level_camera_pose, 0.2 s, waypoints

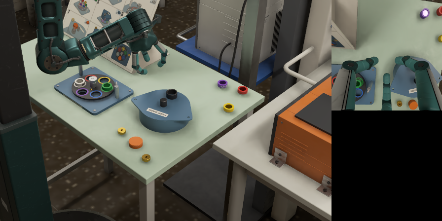R -38 980 1514, 24 95 20, 37 10 -92, 46, tips 0 -31 152, 27 16 152, -27 16 152. Base. Camera 1979, 1 61 79, 100 -1 0
R490745629524595520537510408046t500500500i500500500m500500500 B500500500

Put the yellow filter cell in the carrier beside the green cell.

R503746623531593521523514404046
